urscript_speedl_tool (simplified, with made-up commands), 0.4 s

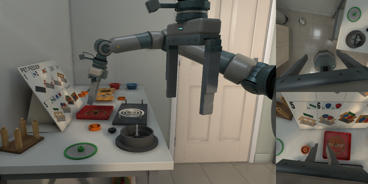R -218 263 947, -24 97 3, 11 -1 99, 37. L 110 118 445, 0 100 0, -34 0 94, 128. Camera 366, 0 22 97, 100 -1 0

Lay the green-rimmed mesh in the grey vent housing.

right: speedl(in_tool([-0.030, -0.232, -0.009, 0.11, 0.11, -0.35]), a=5)
right: rq_move(182)
left: speedl(in_tool([0.000, 0.000, 0.000, 0.00, 0.00, 0.00]), a=5)
left: rq_move(0)
